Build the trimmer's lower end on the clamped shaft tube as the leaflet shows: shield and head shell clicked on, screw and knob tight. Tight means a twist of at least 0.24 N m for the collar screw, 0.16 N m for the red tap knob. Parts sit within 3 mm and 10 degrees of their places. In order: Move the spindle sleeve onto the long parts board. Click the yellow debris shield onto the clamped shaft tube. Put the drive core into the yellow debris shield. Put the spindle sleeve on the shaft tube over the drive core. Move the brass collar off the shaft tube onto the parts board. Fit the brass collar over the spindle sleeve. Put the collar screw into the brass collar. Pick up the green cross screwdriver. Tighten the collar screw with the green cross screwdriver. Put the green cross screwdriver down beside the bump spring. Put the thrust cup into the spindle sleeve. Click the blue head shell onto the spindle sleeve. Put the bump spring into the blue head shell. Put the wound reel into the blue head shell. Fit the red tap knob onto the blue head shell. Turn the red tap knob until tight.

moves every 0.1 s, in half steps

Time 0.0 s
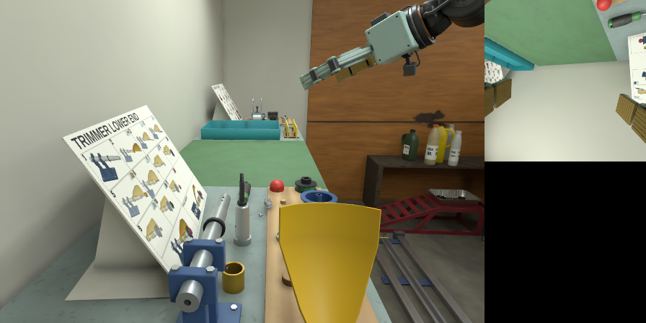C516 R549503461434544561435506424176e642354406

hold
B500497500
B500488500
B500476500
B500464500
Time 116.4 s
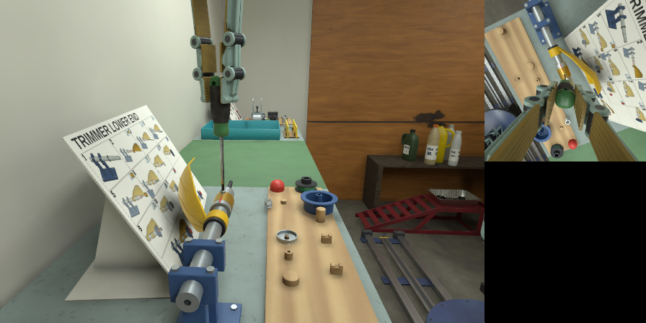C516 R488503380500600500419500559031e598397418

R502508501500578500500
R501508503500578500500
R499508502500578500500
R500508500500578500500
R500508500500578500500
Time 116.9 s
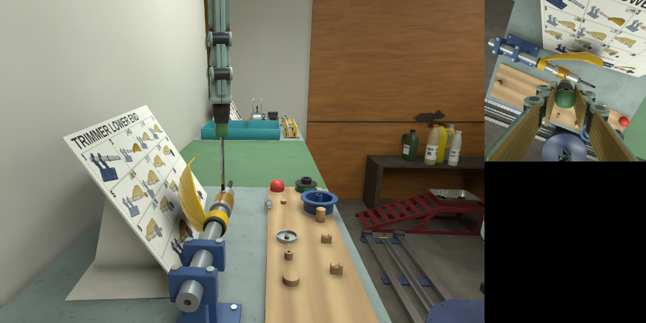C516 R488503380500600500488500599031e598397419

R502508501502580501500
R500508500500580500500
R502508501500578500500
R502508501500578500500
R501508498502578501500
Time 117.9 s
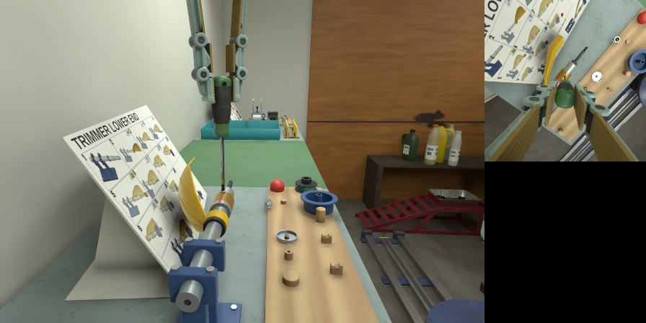C516 R489503380500600500590500544031e598397419

R500508500500526500500
R500508500500526500500
R500508500500526500500
R501508498500526500500
R500508500500526500500
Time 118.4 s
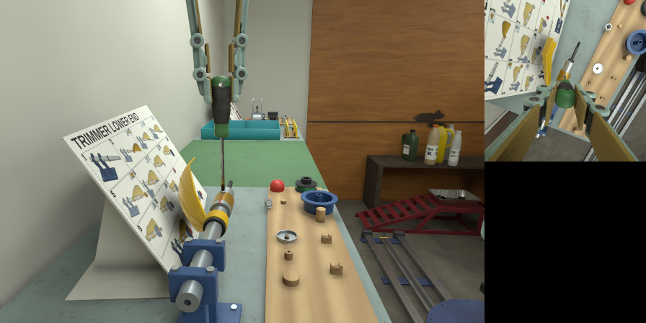C516 R489503380500600500598500521031e598397418

R500508500500528500500
R500508500500528500500
R500508500500526500500
R500508500500526500500
R500508500500526500500
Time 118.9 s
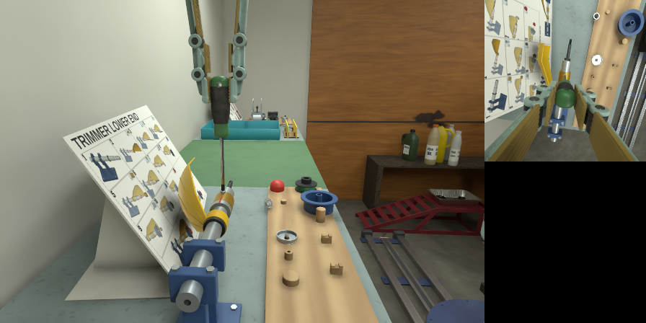C516 R489503380500600500600500493031e598397419

R501508498500526500500
R501508498500530500500
R501508498500548500500
R500508500500568500500
R500508500500568500500
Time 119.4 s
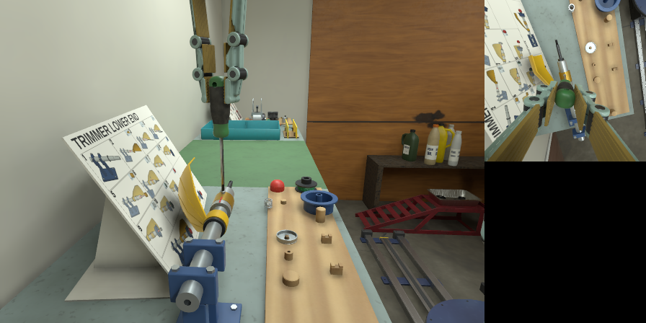C516 R489503380500600500586500449031e598397418

R500508500500548500500
R500508500500532500500
R500508500500528500500
R500508500500526500500
R500508500500526500500
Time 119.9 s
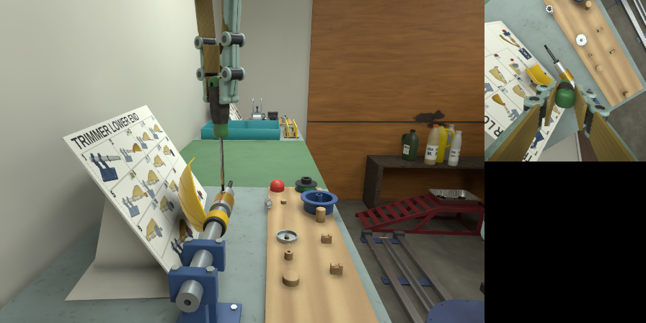C516 R489503380500600500567500425031e598397418

R500508500500526500500
R500508500500526500500
R500508500500520500500
hold
hold
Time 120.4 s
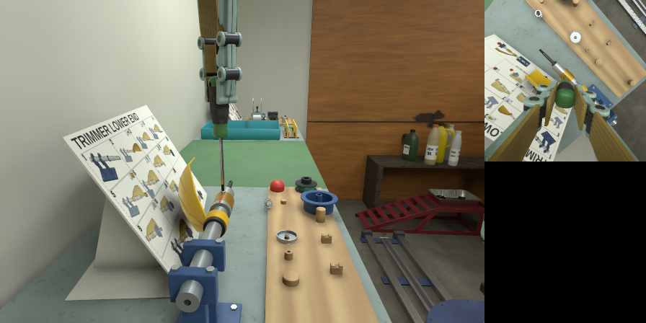C516 R489503380500600500554500416031e598397418

R500498500
R500488500500494500500
R502488501500466500500
R502492501499436502500
R500500500500422500500
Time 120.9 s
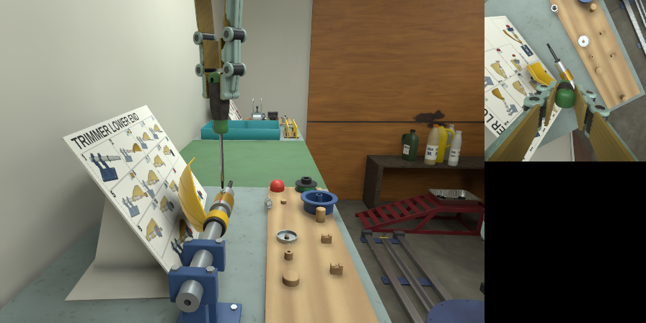C516 R489502380500600500574500432031e599396419

R502500501500422500500
R500502500500422500500
R502498501500422500500
R500500500500422500500
R500500500501420498500
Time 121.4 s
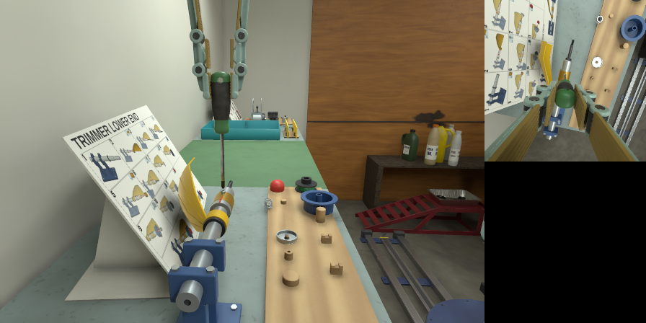C516 R489502380500600500599500510031e599396419

R499500502501420498500
R499500502500422500500
R502498501500422500500
R500498500500420500500
R500500500500420500500
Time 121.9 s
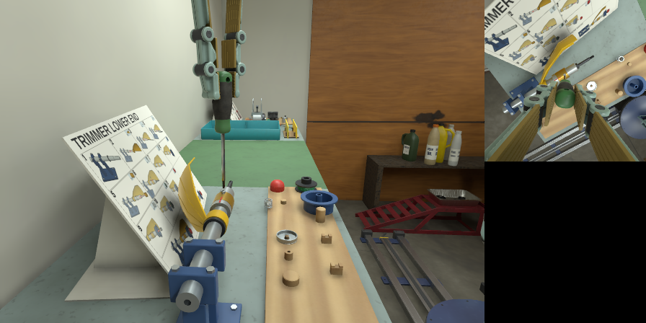C516 R489502380500600500564500577031e599396418

R499500502500422500500
R499500502500422500500
R499500502500420500500
R500500500500420500500
R500498500500422500500
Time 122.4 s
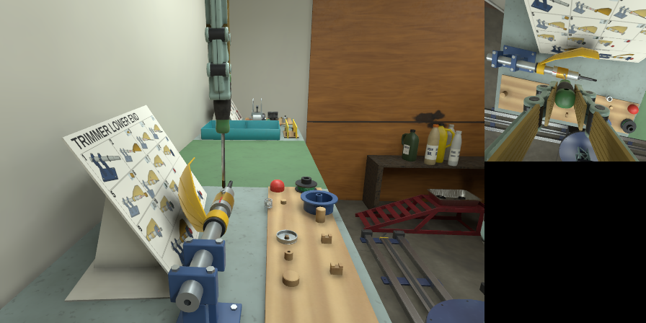C516 R489502380500600500492500600031e599396419

R498500499500422500500
R498500499500420500500
R500500500500420500500
R500498500500422500500
R498500499500422500500
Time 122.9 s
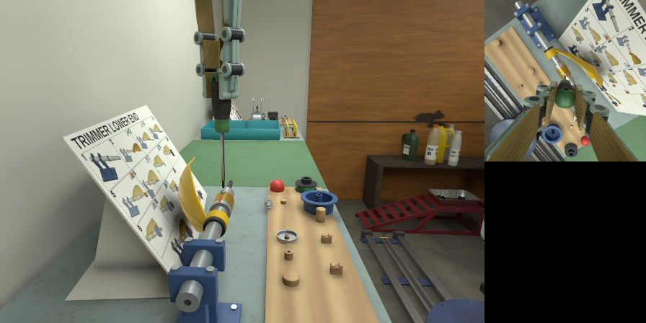C516 R489502380500600500425500566031e599396419

R498500499500420500500
R500500500500420500500
R500498500500420500500
R498498499500422500500
R500500500500422500500
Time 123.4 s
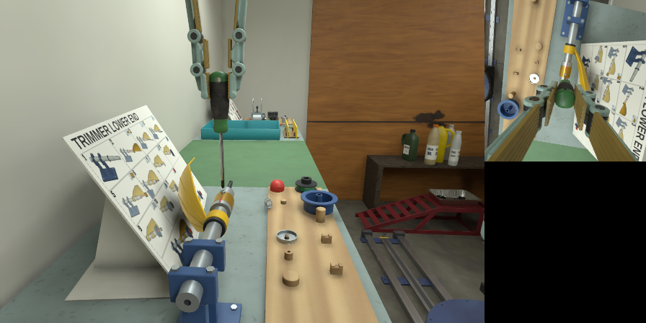C516 R488502380500600500400500495031e598397419

R501500498500420500500
R501498498500420500500
R500500500500432500500
R500500500500462500500
hold
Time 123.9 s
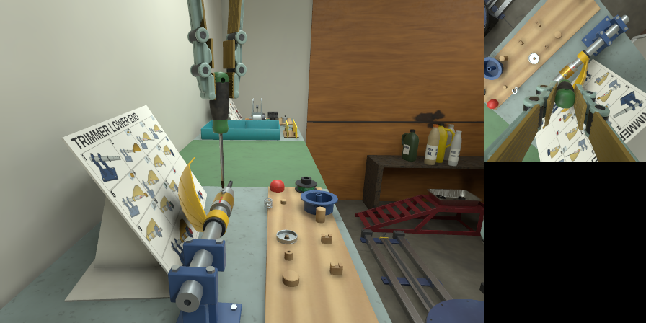C516 R488502380500600500418500443031e598397418

hold
R500500500500500500500
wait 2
R498504499500502500500
R499508497500506500500
R499512497500506500500
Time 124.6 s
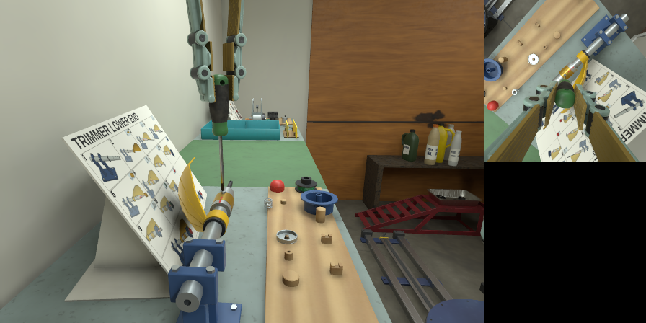C516 R488503380500600500417500445031e598397418

R500510500500514500500
R499508502499544502500
R499508502499568502500
R499508502500576500500
R497508501500578500500
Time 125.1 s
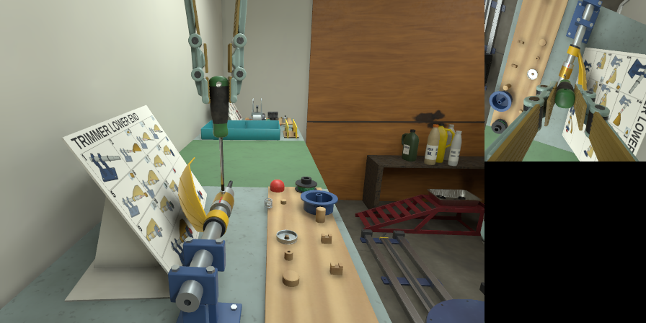C516 R488503380500600500400500494031e598397418

R499508502500580500500
R500508500500580500500
R500508500500578500500
R500508500502578501500
R502508501500578500500
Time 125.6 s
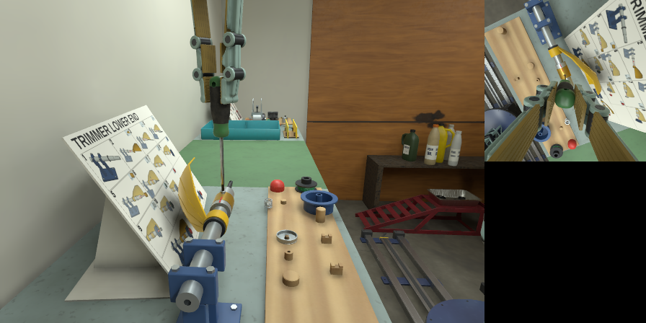C516 R488503380500600500423500564031e598397418

R501508503500578500500
R501508503500580500500
R500508500500580500500
R502508501500578500500
R502508501500578500500
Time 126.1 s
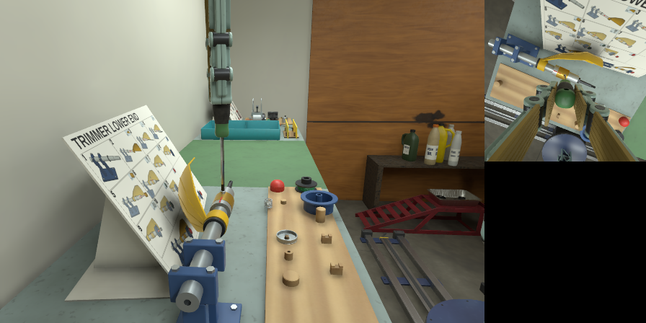C516 R488503380500600500488500599031e598397419

R502508501500578500500
R500508500500578500500
R500508500500578500500
R500508500500578500500
R503508499500580500500
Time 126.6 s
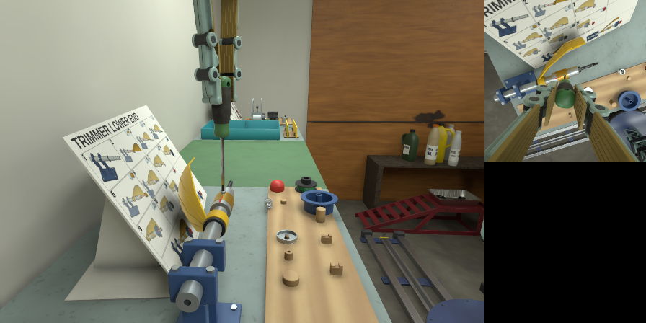C516 R489503380500600500559500581031e598397419

R503508499500580500500
R501508498500568500500
R500508500500548500500
R500508500500532500500
R502508501500526500500
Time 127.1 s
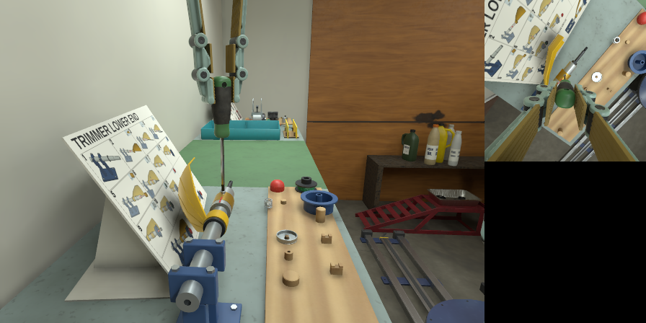C516 R489504380500600500590500545031e598397418

R500508500500526500500
R500508500500526500500
R500508500500526500500
R502508501500528500500
R500508500500528500500
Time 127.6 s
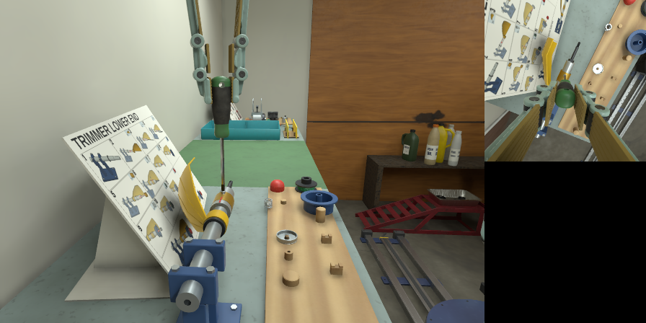C516 R489504380500600500598500521031e598397418

R500508500500526500500
R501508498500526500500
R501508498500526500500
R500508500500526500500
R500508500498528499500
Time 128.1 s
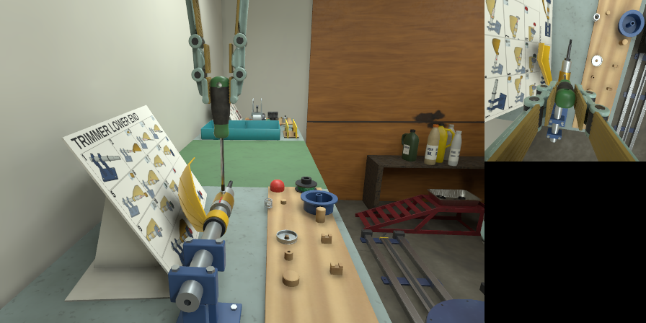C516 R489504380500600500600500493031e598397418

R502508501497528501500
R500508500500530500500
R501508498500548500500
R499508497500568500500
R500508500499566502500
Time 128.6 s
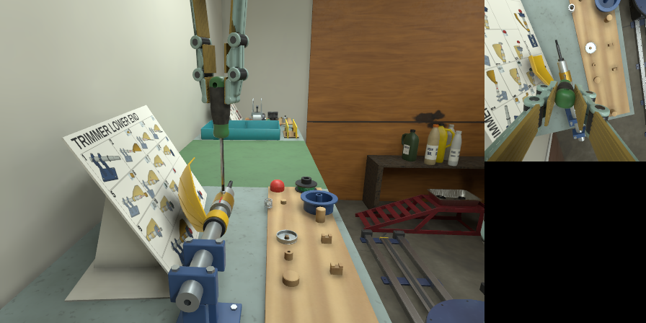C516 R489504380500600500589500455031e598397418

R500508500498548499500
R500508500498532499500
R500508500499528502500
R501508498500526500500
R500508500500526500500
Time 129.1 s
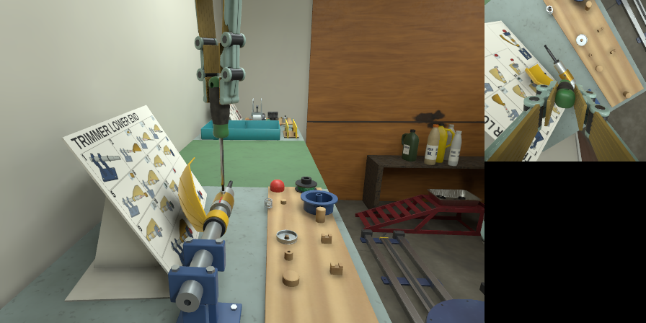C516 R489504380500600500569500427031e598397418

R500508500498528499500
R500508500497526501500
R500508500500518500500
hold
hold
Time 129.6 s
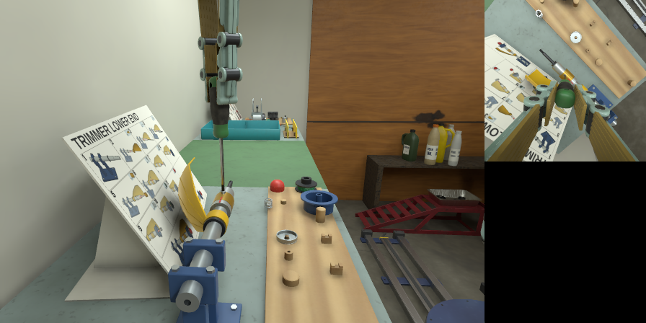C516 R489504380500600500554500416031e598397418

R500508500
hold
R500500500
R500490500
R502486501498476499500
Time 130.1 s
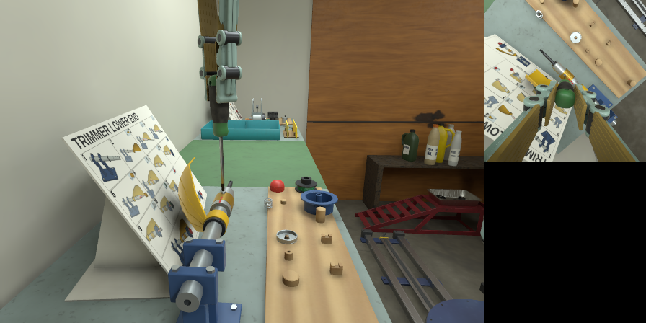C516 R489503380500600500554500416031e598397418

R502490501497442501500
R499500502500426500500
R502502501500422500500
R500502500500422500500
R501498503500422500500
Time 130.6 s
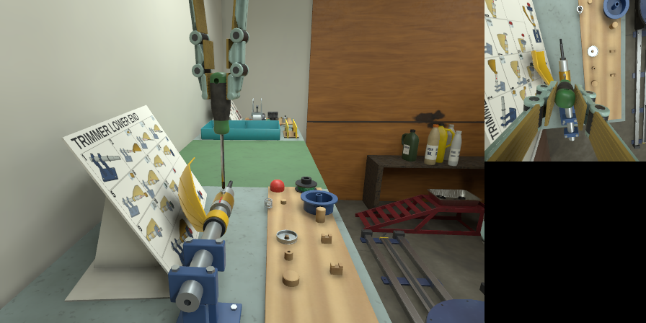C516 R489502380500600500595500468031e599396419

R499498502500420500500
R501500503500420500500
R502500501500422500500
R500500500500422500500
R499500502500420500500
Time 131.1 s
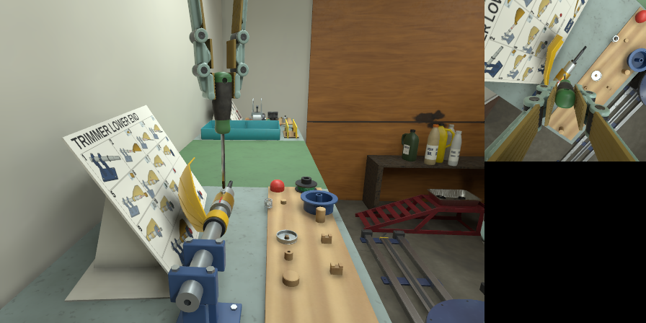C516 R489502380500600500590500543031e599396419

R499500502500420500500
R499500502500422500500
R497498501500422500500
R497500501500420500500
R500500500500420500500
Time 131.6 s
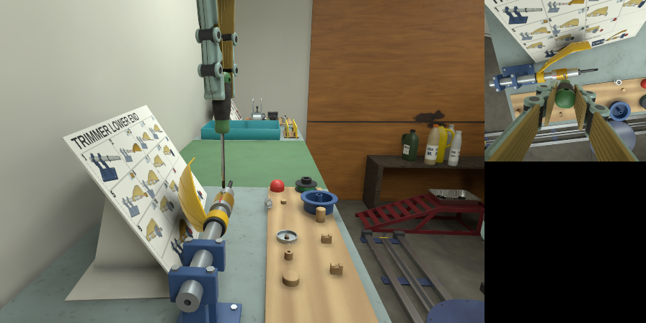C516 R489502381500600500527500596031e598397419

R500500500502422501500
R498498499502422501500
R498498499500420500500
R498500499500420500500
R498500499500422500500
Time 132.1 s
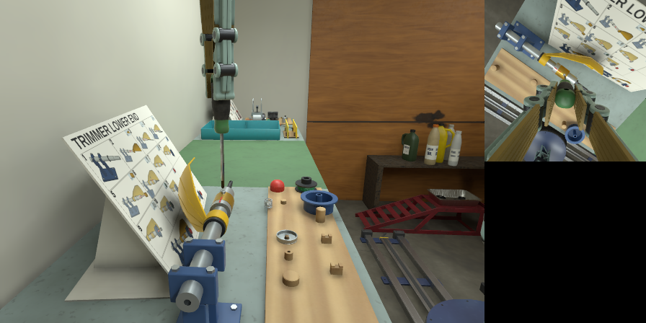C516 R488502381500600500452500588031e598397419

R498500499500422500500
R498498499500420500500
R500498500500420500500
R500500500500422500500
R498500499500420500500
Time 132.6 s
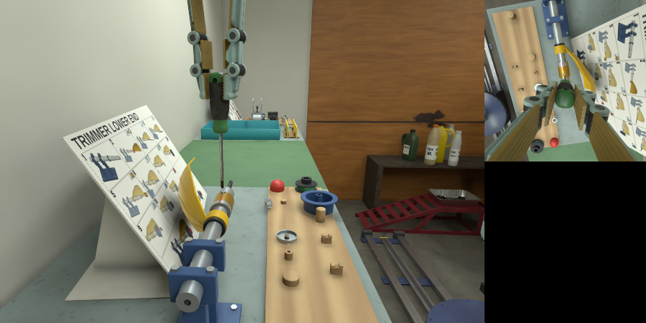C516 R488502380500600500405500530031e598397418

R499500497500420500500
R501500498500422500500
R501498498500422500500
R501498498500420500500
R501500498500424500500
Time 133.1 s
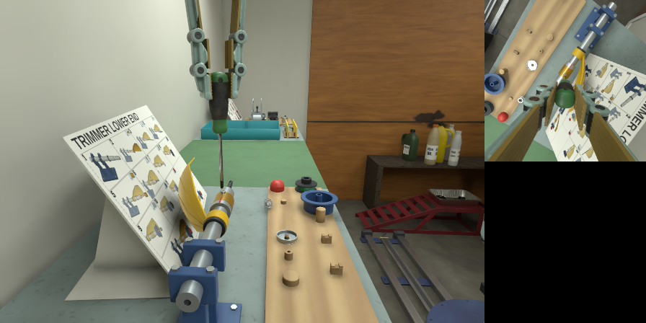C516 R488502380500600500411500455031e598397418

R500500500500452500500
R500498500500484500500
hold
R500500500500500500500
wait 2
R500502500500502500500
R503506499500504500500
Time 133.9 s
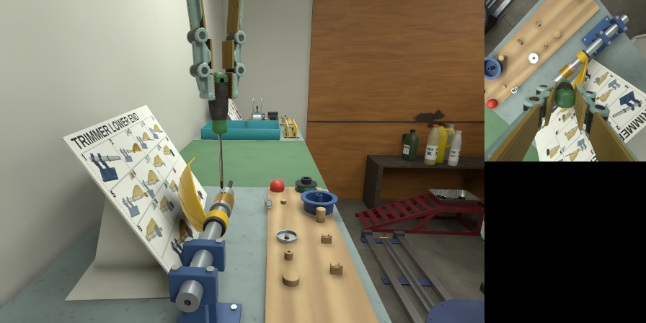C516 R488502380500600500418500443031e598397418

R503512499500506500500
R501514498500510500500
R500510500500534500500
R500508500500562500500
R499508502500568500500
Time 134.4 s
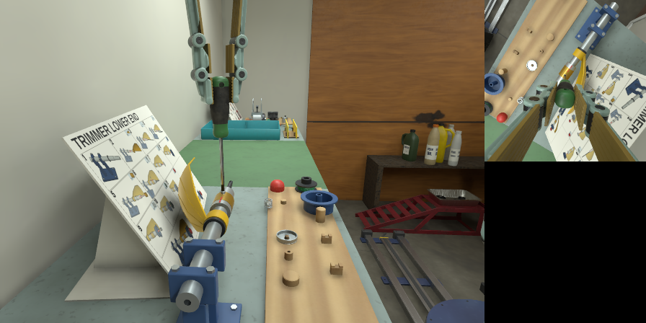C516 R489504380500600500405500468031e598397418

R499508502500550500500
R500508500500532500500
R500508500500526500500
R500508500500526500500
R500508500500528500500
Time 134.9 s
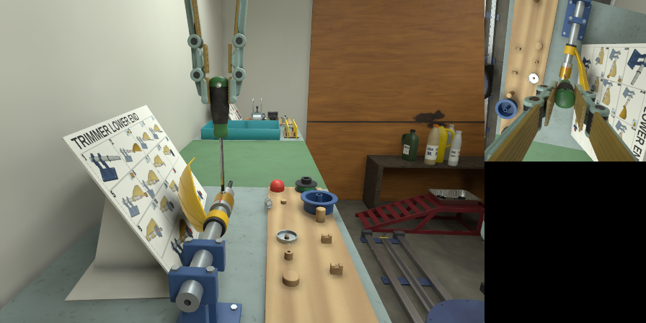C516 R488504380500600500400500500031e598397418

R500508500500528500500
R500508500500526500500
R499508502500540500500
R499508502500562500500
R499508502500570500500
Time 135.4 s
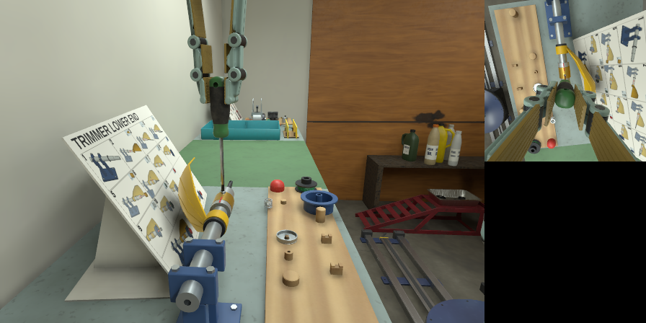C516 R488504380500600500408500540031e598397418

R500508500500556500500
R500508500500536500500
R500508500500528500500
R500508500500528500500
R498508499500526500500
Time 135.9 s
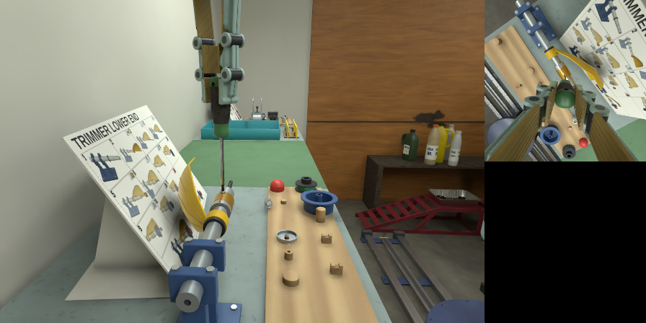C516 R488504380500600500428500570031e598397418

R500508500500526500500
R500508500499526502500
R500508500500526500500
R498508499500526500500
R500508500500526500500
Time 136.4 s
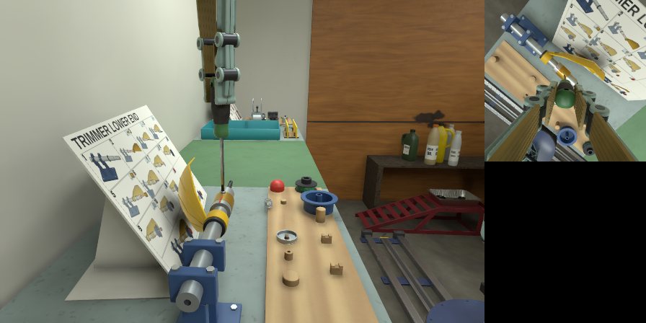C516 R488504380500600500450500587031e598398418

R500508500499528502500
R499508502500528500500
R499508502500526500500
R500508500500526500500
R500508500500526500500
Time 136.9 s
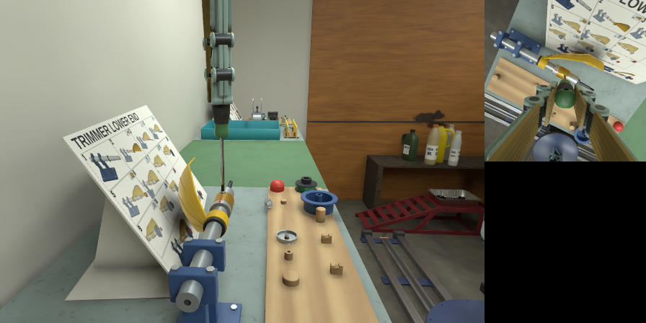C516 R488504380500600500474500597031e598397418

R500508500500540500500
R500508500500562500500
R500508500500572500500
R500508500500556500500
R500508500500536500500
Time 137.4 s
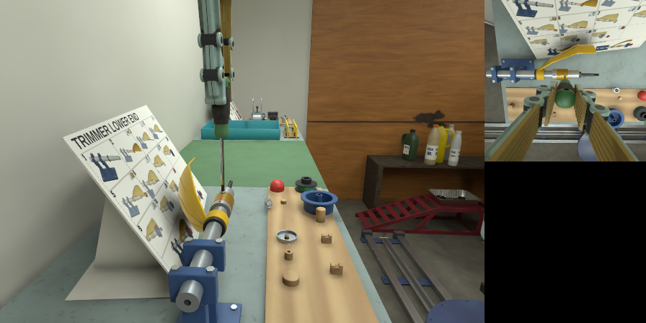C516 R488504380501600500521500598031e598397418

R500508500500528500500
R500508500500526500500
R500508500500526500500
R500508500500526500500
R500508500500528500500
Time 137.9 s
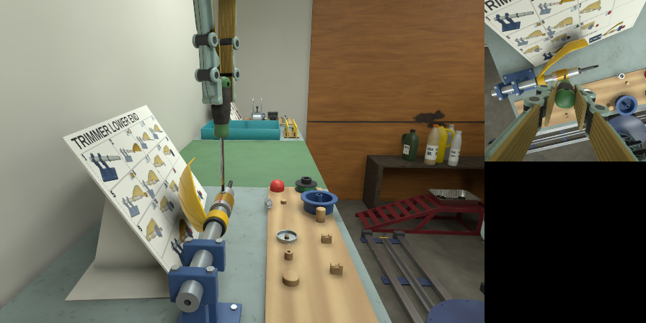C516 R488504380501600500546500589031e597398419

R503508499502528501500
R500508500502526501500
R500508500500526500500
R499508502500526500500
R500508500500526500500
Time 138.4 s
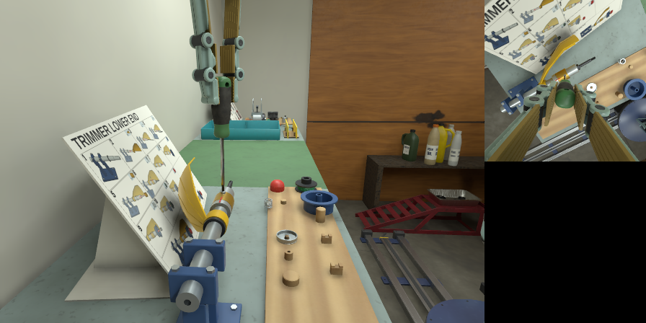C516 R489504380500600500567500574031e598397419

R500508500502526501500
R500508500502526501500
R500508500500528500500
R500508500500540500500
R502508501500562500500
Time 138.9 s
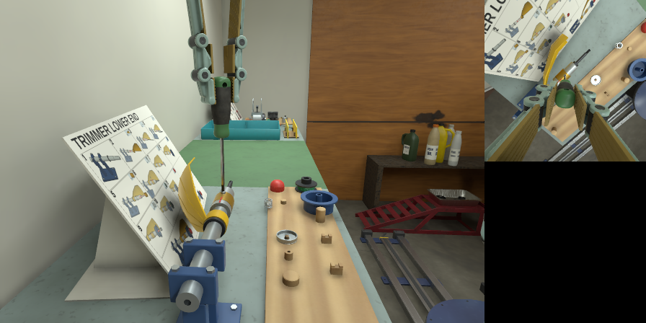C516 R489504380500600500585500553031e598397419

R500500500500482500500
hold
hold
hold
hold
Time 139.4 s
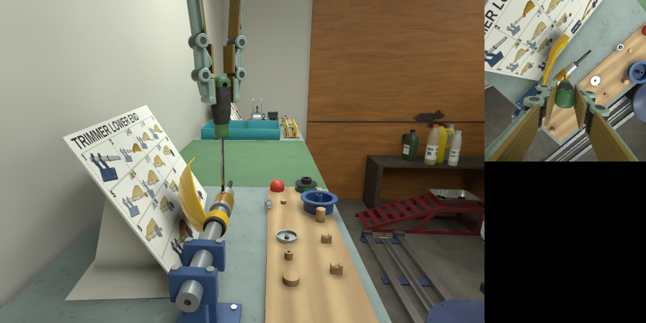C516 R489504380500600500583500556031e598397419

R500502500500504500500
R500504500500508500500
R500506500500514500500
R500506500500520500500
R500506500500524500500
